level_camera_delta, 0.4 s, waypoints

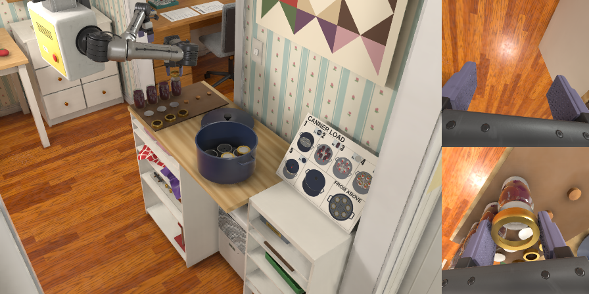R -250 1100 2057, 0 100 0, 100 0 -10, 56. L -452 1059 2428, 0 100 0, 65 0 -76, 94. Base. Camera 2083, 0 62 79, 100 0 0

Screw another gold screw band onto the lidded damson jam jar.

R501519501500500500490 L500500500 B500500500
